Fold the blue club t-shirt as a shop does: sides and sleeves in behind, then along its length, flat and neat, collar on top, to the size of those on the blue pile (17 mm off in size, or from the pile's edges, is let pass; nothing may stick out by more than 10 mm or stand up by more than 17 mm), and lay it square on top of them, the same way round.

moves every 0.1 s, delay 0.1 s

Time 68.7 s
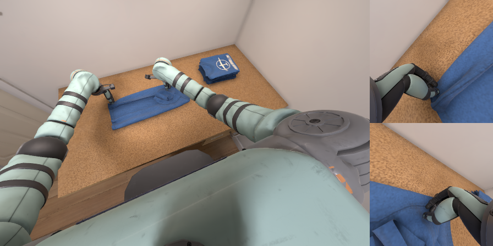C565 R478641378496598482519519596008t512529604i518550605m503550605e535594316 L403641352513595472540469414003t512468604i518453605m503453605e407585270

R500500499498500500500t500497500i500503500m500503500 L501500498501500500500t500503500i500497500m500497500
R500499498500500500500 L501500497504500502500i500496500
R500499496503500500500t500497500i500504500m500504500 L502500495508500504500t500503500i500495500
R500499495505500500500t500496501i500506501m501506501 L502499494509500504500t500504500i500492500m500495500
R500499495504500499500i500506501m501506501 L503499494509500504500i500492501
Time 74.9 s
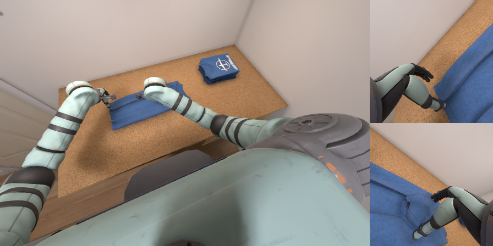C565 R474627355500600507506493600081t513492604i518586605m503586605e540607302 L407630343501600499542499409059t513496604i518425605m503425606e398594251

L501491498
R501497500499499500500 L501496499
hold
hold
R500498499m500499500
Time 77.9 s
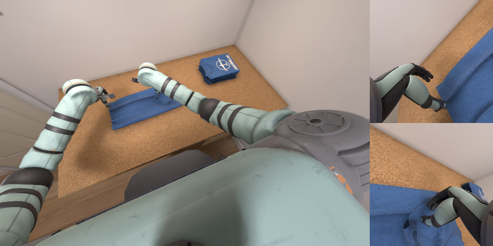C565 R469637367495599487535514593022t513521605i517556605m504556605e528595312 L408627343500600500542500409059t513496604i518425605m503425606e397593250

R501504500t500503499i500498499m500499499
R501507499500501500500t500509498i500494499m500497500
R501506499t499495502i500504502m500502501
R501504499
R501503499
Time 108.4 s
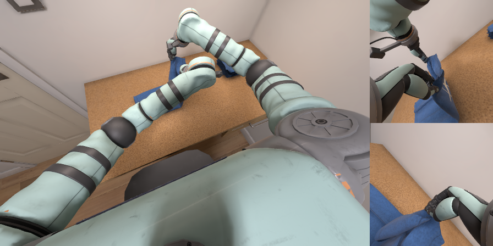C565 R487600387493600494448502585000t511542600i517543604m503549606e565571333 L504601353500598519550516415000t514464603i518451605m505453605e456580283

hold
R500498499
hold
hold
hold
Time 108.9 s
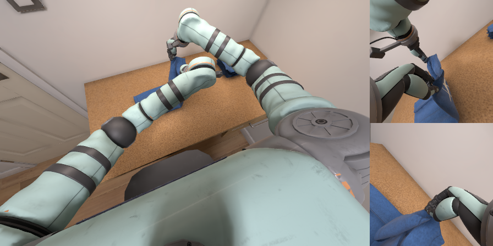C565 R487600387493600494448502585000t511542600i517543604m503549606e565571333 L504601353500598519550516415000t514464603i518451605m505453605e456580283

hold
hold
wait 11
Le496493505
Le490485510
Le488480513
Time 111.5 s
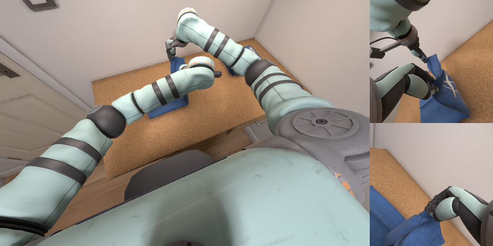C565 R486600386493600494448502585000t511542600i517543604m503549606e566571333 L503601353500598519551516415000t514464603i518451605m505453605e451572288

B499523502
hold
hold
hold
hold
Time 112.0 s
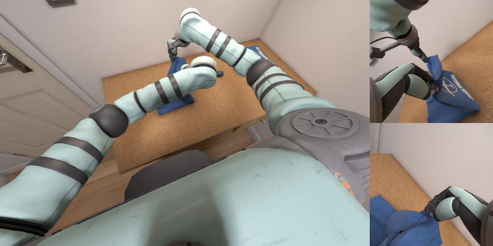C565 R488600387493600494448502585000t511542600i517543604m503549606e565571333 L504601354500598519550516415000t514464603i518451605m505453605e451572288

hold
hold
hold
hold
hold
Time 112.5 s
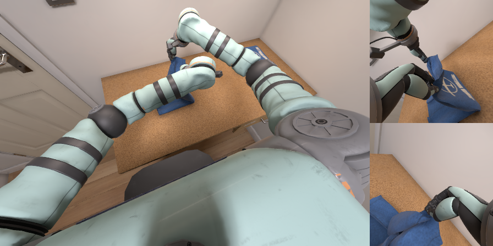C565 R487600387493600494448502585000t511542600i517543604m503549606e566571333 L504601353501598519551516415000t514464603i518451605m505453605e452572288

hold
hold
hold
hold
R501499497501500499500 L498499496500501499500
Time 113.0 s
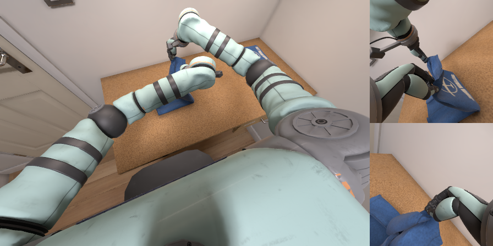C565 R487600387493600494448502585000t511542600i517543604m503549606e565571333 L504601353500598519551516415000t514464603i518451605m505453605e451572288

R502501496501500498500 L497501494501501498500e490500501
R498503496502500497500 L494503494502500497500e485499502
R493504496503500495500 L492504494503500495500e482500501
R489506494503500493500 L490507493503500493500e477502499
R487509493504500491500 L487509492503500491500e474506497
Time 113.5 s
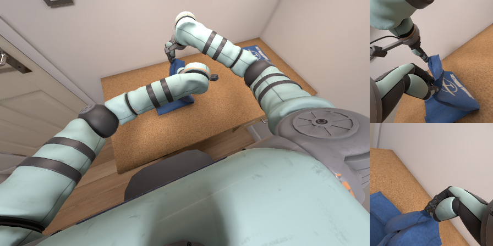C565 R486602386499600497448502585000t511542600i517543604m503549606e564572333 L501603351507597522551516415000t514464603i518451605m505453605e445573288

R485511493505500490500 L486511492504500490500e472511493
R485512493505500489500 L485513492505500489500
R485513492505500489500 L485514491505500489500
R485513492505500490500 L485514491505500490500
R485513492505500490500 L485514491505500490500
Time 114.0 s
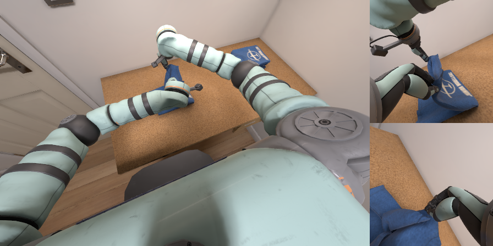C565 R479610383519598506448505586000t511542600i517543604m503549606e553573334 L494611347525592531554513417000t514464603i518451605m505453605e430579284

R485514492505500490500 L485515491504500490500
R485514492505500490500 L484515492504500490500i498526486
R485514492505500490500 L485515492505500490500e476507485
R485515492505500490500 L485515492505500490500
R486515492505500489500 L485515492505500489500
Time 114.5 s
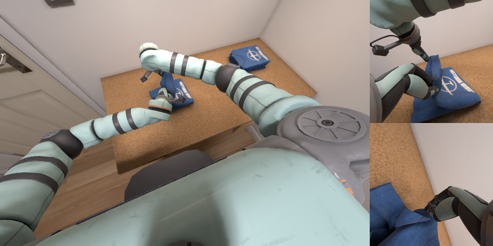C565 R471619379538592515450507586000t511542600i517543604m503549606e540575331 L487619343542582539556510418000t514464603i518452605m505453605e416585275

R486515492506500489500 L486515493505500489500
R486514492506500489500 L486515492505500489500e484513476
R486514492505500489500t504509496i499490495 L485515492505500489500e487518470
R486514492505499490500t504512494i499488494m501490495 L485515493505500489500e490520468
R487512492505499491500t505515492i499485493m501489495 L487513493505500490500e493519470
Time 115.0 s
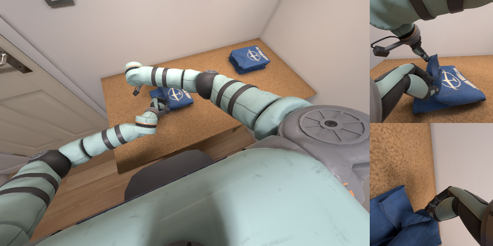C565 R464628376556579523452509587000t511542600i517543604m503549606e523576325 L479628340558567546557506418000t514464603i518452605m505453605e407593262

R488510493504500492500t506518489i500483491m501488494 L489511493504500491500e497517472
R491508494503500493500t506521486i500481489m501486493 L490509495504500493500i498526486e499514476
R494506495503500495500t507524484i498482489m501485492 L493506496503500495500e500510482
R496503496502500497500t506522486i498485491 L496504497502500497500e501508488
R498500497501499498500t505516491i499490494m500488494e488494493 L498502498501500498500e502506491
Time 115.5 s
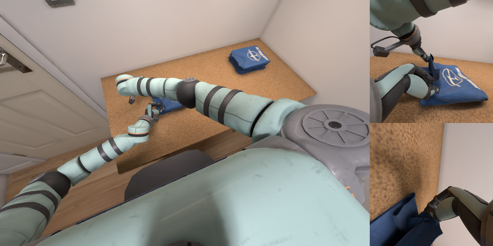C565 R459633374566569528453509588000t511543600i517538602m505549606e507575315 L474633338567555550558503418000t514465603i518452605m505453605e405601248

Rt503509496i499494497m499490496
Rt503507497i499495498m499491496 Lt504467479
R502499499
hold
hold
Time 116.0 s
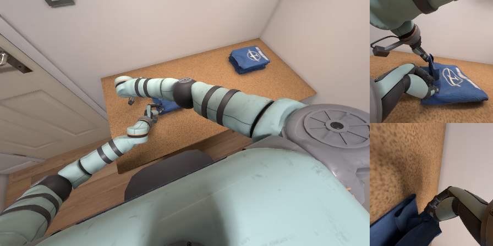C565 R458633373567568529452510587000t511543600i518540603m502549606e504573314 L473634337568554550558503418000t514465603i518452605m505453605e405603245

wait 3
R503498499 B500501500
R504498500 L503498500 B500503500
R506498501 L505498501 B500505500
R507498501 L507499502 B500507500
R508499502 L508499503 B500508500
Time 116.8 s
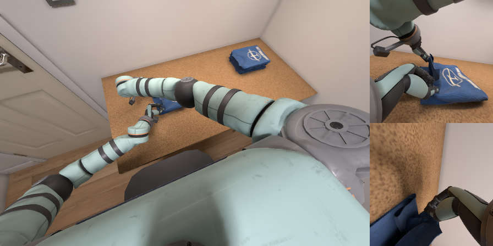C565 R459633374567568529452510587000t510543600i518540603m502549606e506574315 L474634338568554550558503418000t514465603i518452605m505453605e406603246

R510498503 L509498503 B500510500
R512498503 L511498503 B500512500
R513498503 L512499504 B500513500
R514498504 L513499504e510501509 B500514499
R515498505 L514498504e510500509 B500515499
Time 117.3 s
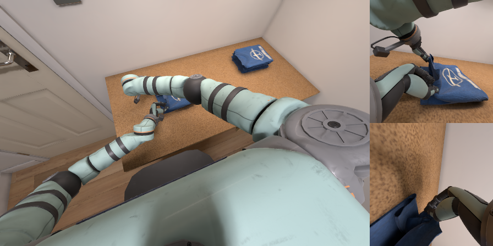C565 R464633376567569529452510587000t510543600i518540603m502549606e513575320 L480634340568554550558503418000t514465603i518452605m505453605e411604249

R515499505 L514498505e512501508 B500515500
R515498504 L514498505e512501508 B500515500
R515498504 L514498505e512501508 B500515500
R515498505 L515498505e513501508 B500515500
R514498505 L514499505e512500508 B500515500
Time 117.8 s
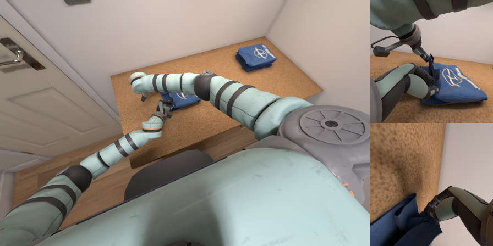C565 R472633379567569529452509587000t510543600i518540603m502549606e522577324 L488634343568554550558503418000t514465603i518452605m505453605e418605253

R513499504 L513499504e511500507 B500514499
R512499504 L512498503e511500506 B500513499
R512498504 L511498503e510500506 B500512500
R510498502 L510498503e509499505 B500511500
R509498502 L508498502e507499505 B500509500
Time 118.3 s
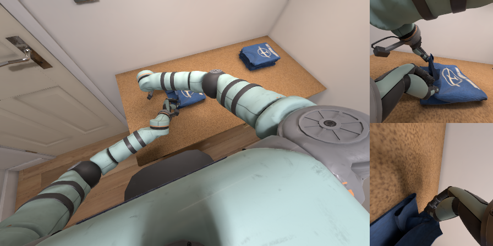C565 R479633382567568529452510587000t510543600i518540603m502549606e529577327 L494634346568554550558503418000t514465603i518452605m505453605e424605256

R507498502 L506498502 B500507500
R505499501 L505499501 B500505500
L504499500
R502498499
hold
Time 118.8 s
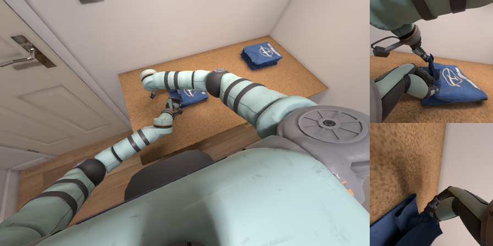C565 R482633383567568529452510587000t510543600i518540603m502549606e532577328 L498634347568554550558503418000t514465603i518452605m505453605e427605258

hold
hold
hold
hold
hold
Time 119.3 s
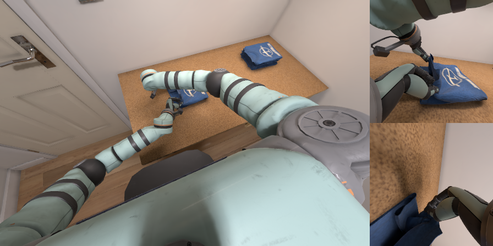C565 R482633383567568529452510587000t510543600i518540603m502549606e532577328 L498634347568554550558503418000t514465603i518452605m505453605e427605258

hold
R497502498501500499500 L497502498501500499500
R493505497501500498500 L495505496501500498500
R493505497501500498500 L494506495501500498500
R494504498502500498500 L494505495501500498500
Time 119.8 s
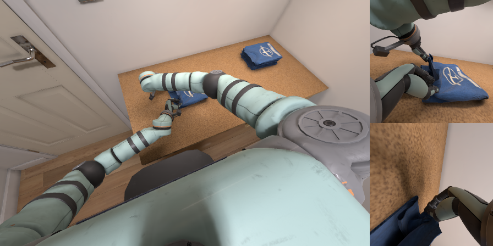C565 R480635383568567530452510587000t510543600i518540603m502549606e529578327 L496636346569553550558502419000t514465603i518452605m505453605e426606256

R495503498501500498500 L496504495501500498500
R497502499501500498500 L498503496501500498500
R498501499 L499501497
R499500499
R499499499 L500499498
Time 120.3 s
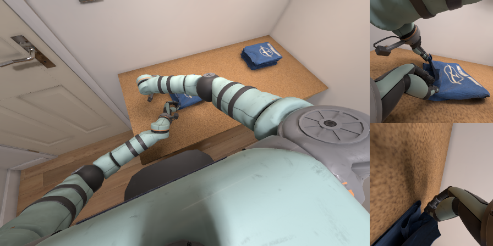C565 R478637383570564531453510588000t510543600i518540603m502549606e523578324 L494638345570550551558502419000t514465603i518452605m505453605e425608253

hold
hold
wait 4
R501498500t504507497 L501499499501499499500t504468480
R501498502t503502500i500498499m501494497 L502499498t502476488i498519491m499508496
R500498502t503491503i500507501m501499498 L502498497t500495498i499506498m499500499
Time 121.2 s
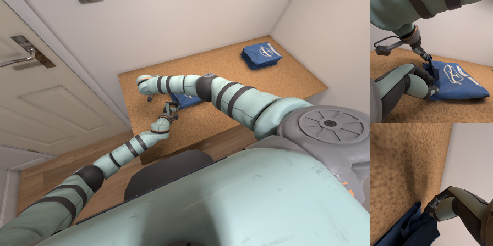C565 R478638383570564531453510588000t510543600i518540603m502549606e523578324 L495638345570549552559502419000t514465603i518452605m505453605e426608252

R499498501t502488504i500509502m501500499 L501498497t499505501i499499500m499498500
Rt502480504i501512501m501505499 L501499497t498512501i498493500m500492500
R500498500t503486503i500505501m501501499 L501499497t498508501i499497500m500497500
R500498501t501490501i500507500m500506500 L501498497t499509500i500493499m500494500
R499498501t500498500i499502500m500502500 L501498496t500503500i500498500m500498500
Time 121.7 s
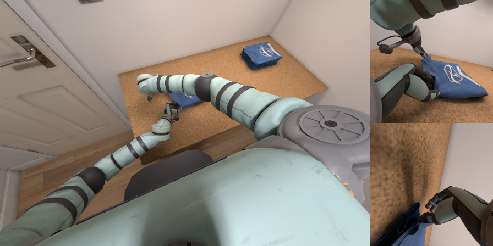C565 R478637384570564531453510588013t513526605i518551605m504552605e522578324 L495638344570549552559502419013t513473604i517448605m503447605e426609251

R497498499t499495500i500507500m500506500 L498499496t500506500i500494500m500494500
R494498496t500499500i500502500m500502500 L495498495t500502500i500497500m500497500
R493498495t500495500i500505500m500505500 L494497495t500504500i500495500m500496500
R493497496t500498500i500502500m500502500 L493498495i500498500
R493497496t500496500i500504500m500504500 L493498495t500504500i500497500m500497500e496502493
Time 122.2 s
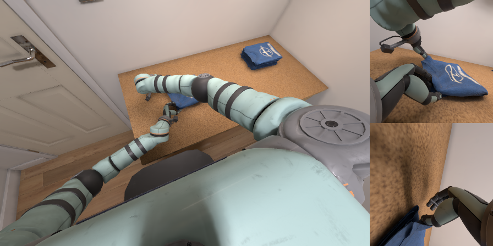C565 R475637384570564531453510588023t513522605i518557605m504557605e519577322 L494638342570549552559502419025t512479604i517442605m503442605e424609250

R494497496t500498500i500502500m500501500 L494498495e498503491
R493497496t500497500i500503500m500503500 L494498494t500503500i500497500m500497500
R494497496 L494497495
R495493495498500503500t500498500 L494494496500500502500
R497489496497500505500i500501500 L494490496499500503500
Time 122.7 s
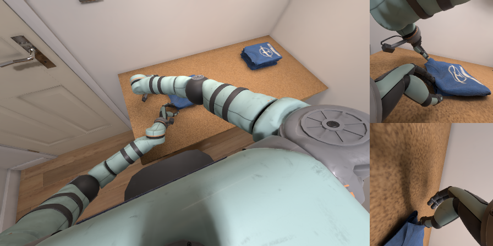C565 R471637382570564531453510588032t513517605i518561605m504562605e514576320 L490638339570549552559502419033t512483604i517438605m503438605e422610246

R499488496498500506500 L494489496498500503500
R499487496498500506500 L494489496498500503500
R498487495497500505500 L494489496499500504500
R498487495497500505500t500499500i500501500m500501500 L494489496499500504500
R497487496497500506500 L494489497499500503500e491495504
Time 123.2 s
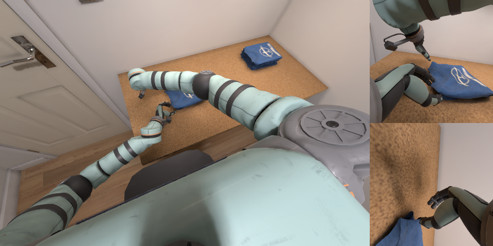C565 R469631380563573527452509587033t513517605i518562605m504562605e520575324 L486633337567555551559504419034t512484604i517437605m503437605e417609245

R498487496498500506500 L494489497499500503500e491494505
R498488496498500506500 L494489496498500503500
R498488496497500505500 L495489496498500503500
R499492497498500503500e502495504 L497493497
hold
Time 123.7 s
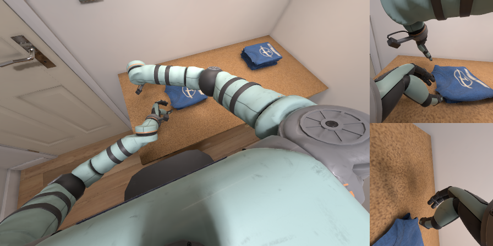C565 R467625378555580523450508586035t512516605i518563605m504563605e525574327 L482628335563560549558504419034t512484604i517437605m503437605e413606247

hold
hold
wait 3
R502498499500500501500 L502499500500500501500
R503497500499500502500 L503498501501501501500
R505497501498500503500 L505498503501502502500
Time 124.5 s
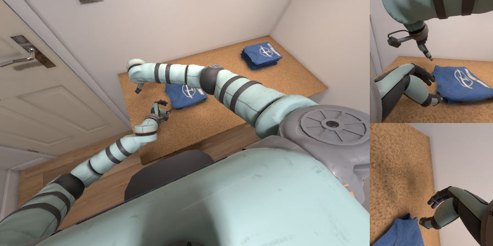C565 R467625378553581523450508586035t512516605i518563605m504563605e526573328 L482627335563561549558505419034t512484604i517437605m503437605e413606247

R507497501498499504500i500499500m500499500 L507498504501503504500
R510497503497499506500 L510498505501505506500
R512497504495499508500t500501500 L513498507501506506500
R513498504495499509500 L513498508502506507500
R512499503495500510500 L513498507502506508500t501499500e502489519
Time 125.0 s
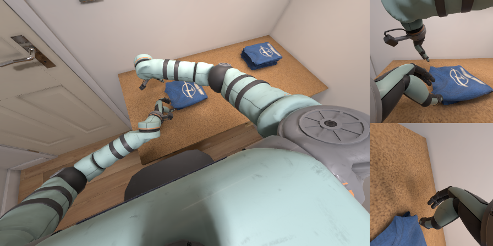C565 R471624380545587519448508585034t512516605i518562605m504562605e534574331 L487627338561565545551511415034t512484604i517437605m503437605e414604252

R512500503494499510500 L512499507501507508500i500501500m500501500e502488520
R511500504494499510500t500501500 L511500507502507507500i501500500m501500500e503489517
R511502503494499510500i500499500m500499500 L510500506502507507500t500496500i500503500m500501500e503490516
R510502503495499510500i499500500m500501500 L509501506502507508500t500499500i500501500m500501500
R509504502495499510500i500499500m500499500 L508502506502507508500t500496500i500503500m500502500
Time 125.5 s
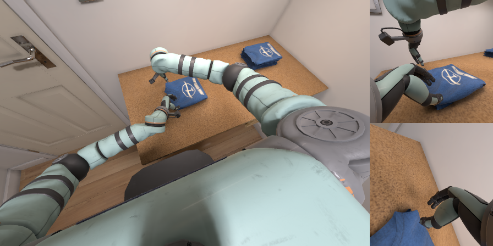C565 R476626382527596509446507584033t513517605i518562605m504562605e547574333 L493628342557572540538521410032t513482604i518438605m504438605e416599262

R509504502494499510500t500501500m500500501 L507502505501507507500t500501500i500499500m501500500
R508505502494499509500m500499500 L506503504501506507500i500499500m500501500
R506505501495499508500m500499500 L505503503502506506500i500499500
R504504500497500507500 L503502502501505505500
R503503500498500506500i500499500m500499500 L502501501501504504500
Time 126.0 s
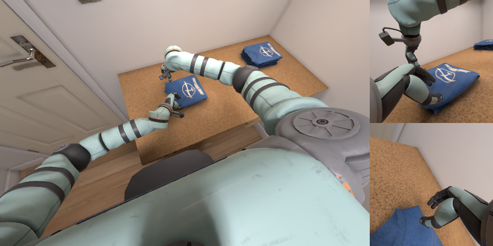C565 R480629383509600499443506582031t513518605i518561605m504562605e556577332 L496630346551578536523528407030t513482604i518439605m504439605e418594268

R502502500498500504500 L501501500501502503500i500501500
R501500499 L501500500500501502500
L500499499500501501500
R500499499500500500500
hold
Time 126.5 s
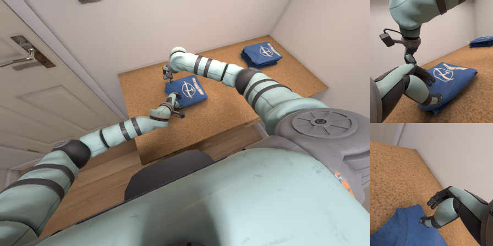C565 R481631383503600496442505582030t513518605i518560605m504561605e558578331 L497632346549580534517529406030t513482604i518440605m503440605e418592270

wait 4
R499498499
hold
hold
hold
R500499498 L500499499
R500501498 L500501499
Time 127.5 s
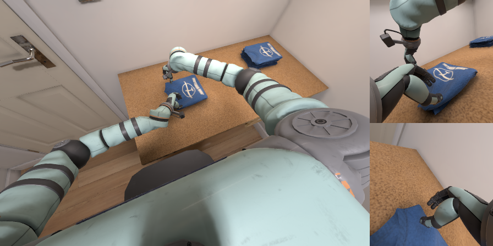C565 R481631384503600496442505582030t513518605i518560605m504561605e558578331 L497632346549580534517529406030t513482604i518440605m503440605e418592270

R500503499 L500503499
R500505499 L500504499
R500507498 L500506499
R500509498 L500507499
R500509498500499500500 L499507499500500499500
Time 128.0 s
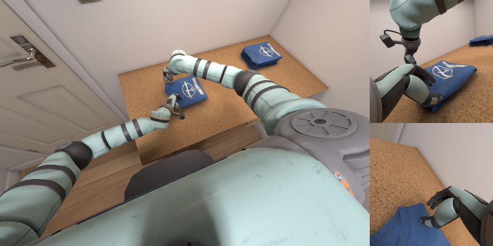C565 R481634383503600496442505582030t513518605i518560605m504561605e558579330 L497635346549580534517529406030t513482604i518440605m503440605e419594269

R499508498 L499507499e501500500
R499508499 L500508498
R500509499 L500508499
R500508499 L500506499
R500506499 L500504499
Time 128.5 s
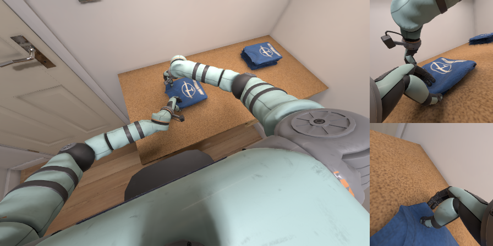C565 R481640383503600496442505581030t513518605i518560605m504561605e556581329 L497640346549580534518529406030t513482604i518440605m503440605e421595268

R500503498 L500502499
R500502498 L499501499
hold
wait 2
Rt502500500
hold
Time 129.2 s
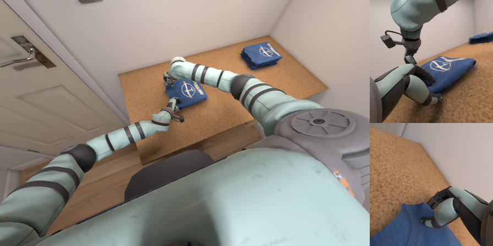C565 R480642384503600496442505581030t512518604i518560605m504561605e555582329 L497641347549580534518529406030t513482604i518440605m503440605e421596268

hold
R501501499499500500500 L501499499499499503500
R500501500498500499500 L501498499496498507500
R500501500497500498500t502499500 L502498500495497510500m500499500
R500501499497500498500 L503499501494496513500e513491514
R500501499497500498500t502500500 L503499500494496514500
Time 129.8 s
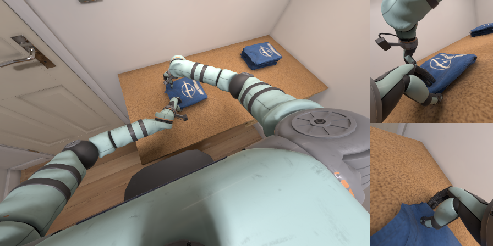C565 R481642384506600492442510581030t513518604i518560605m504561605e554581330 L497642347538587531518526405030t513482604i518440605m503439605e423595270

R500501499497500498500t502499500m500499500 L502500499495497513500
R500501498497500498500t500501500i500499500 L501500500497498510500t500494499i500504499m500502500
R500500497t500510499i500493499m500496499 L500500500501499505500t501481495i500513497m500507498
R501500497499500499500t502520495i499487497m500493498 L499499501503499501500t502472490i499518494m500510497
R502500497498500498500t504531488i499480493m500489496 L499499501504500500500t502480493i499513496
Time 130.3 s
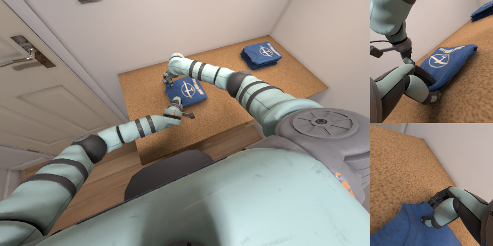C565 R481642383509599487442515580023t512521604i518556605m504558605e551580330 L498642347521594528517525405013t514470602i518448603m504442604e430592274

R501500497498500498500t503527489i499484494m500490497 L500499501505500501500t502485494i499511496m500508498
R500500498498500498500t503525487i500485493m500490497 L500499500505500501500t502483492i500515494m500508498
R501500498497500498500t503524487i500484493m500492498 L499499500506500501500t503479488i500519492m500509497
R501500497496500497500t503525486i499483492m500492497 L499500501506500501500t503477487i500521491m501510497
R501500497496500497500t504525486i498481492m501492497 L499500501507500501500t503477486i499522490m501510496e502501499
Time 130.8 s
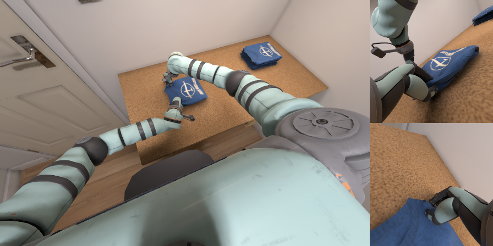C565 R482642382512598483443521579000t514535601i518548603m503548602e550579330 L497642348520591536517533407002t514463600i517449604m503449603e430594273

R501500497496500497500t504526485i500480491m501492497 L499499500507500501500t503476486i501523489m501510496
R501500497496500497500i499479490m501490496 L499499501505500501500t503475485i500524489m500510496
R502500496t504527484i499479490 L499499501t503475485m500510496
R502500497499500499500 L499499501t503474485m500511496
Rm500490496 Lt503473484i499525487
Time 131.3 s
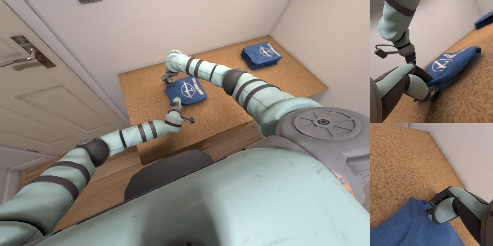C565 R482642381516596477444529578000t513535601i517547604m504547603e547578331 L497642349518588545516542411001t515464601i518450605m504451604e431595272

R501500498t504527485 Lm500511495
Rt504526486i499480491 Lt503473484i499525488
Rt505529483i499478489m501490495 Li499526487
R501500498t505530482i499477488m502489495 L500499500t503472483m500511495
Lm500512495
Ri498476487 Li499526486
Rt504531481m499488494 Lt503471482i499527486
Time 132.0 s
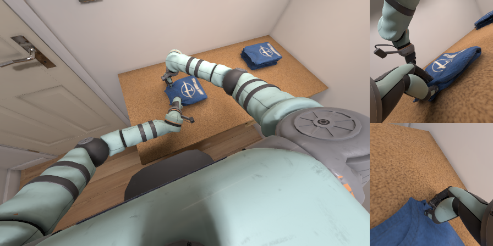C565 R482642381517596476444529578000t514535602i518547604m506547604e547578331 L497642350518588545516542411000t515464602i517450605m502452604e431595272

Rt504531481
hold
Lm503512494
hold
Lt503470482i499527486
hold
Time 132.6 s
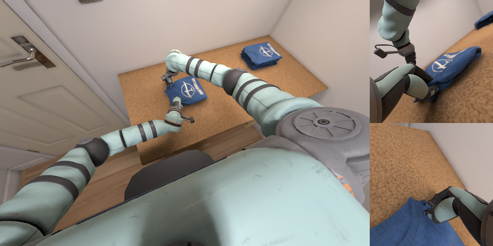C565 R482642381517596476444529578000t515535602i519547605m508546605e547578331 L497642350518588545516542411000t515464602i517450606m506453605e431595272

hold
hold
Lt502470481
Li498528485
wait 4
R501499498 L500497499
R501497498 L500495499
R501493499 L501493500t502472483i498526487m497512494
R501489499 L501490500t501478489i498521491m497509496
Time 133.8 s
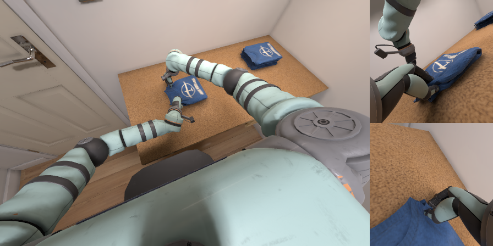C565 R483641381517596476444529577000t514535602i519547605m508547605e547578331 L497641349518588544516542411000t516464602i518450606m507452605e431595272

R501487499 L502487499t500485494i499517494m498507497
R501485500 L502486498t499487495i498515494m500506497
R501485501 L502486499t499486494i497515494m501507497e499495504
R502486501 L502486499t499485494e499495505
R501487500 L502487499e500497503
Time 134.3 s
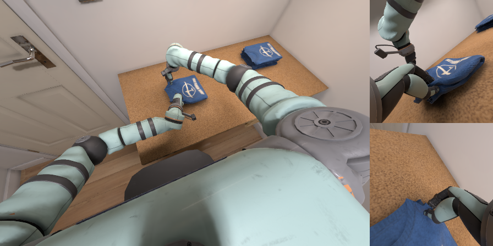C565 R483635382517596476444529578000t514535603i519547605m507546605e549576332 L499635350518588544516542411001t515465603i518451606m503453605e430593273

R501488499 L502489499e500498502
R501490499 L501491499e500498502
R500493499 L500494499e500498501
Le500499501
hold
